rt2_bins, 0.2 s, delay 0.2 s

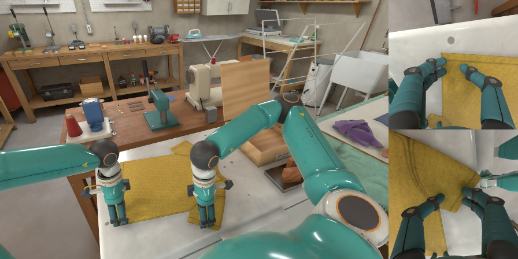R 343 -52 870, 1 -1 -100, -98 19 -1, 32, tips 0 -25 145, 12 24 147, -12 24 147. L 446 173 872, -1 0 -100, 99 -17 -1, 24, tips 0 21 146, 12 -20 147, -12 -20 147. Base. Camera -8 133 1424, 77 -35 -53, -41 -91 0

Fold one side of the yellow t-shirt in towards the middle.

0 128 128 128 128 128 128 190 128 128 128 128 128 128 128 128 128 128 128 127 128 128 128 205 128 128 127 128 128 128 128 128 128 128 128 128
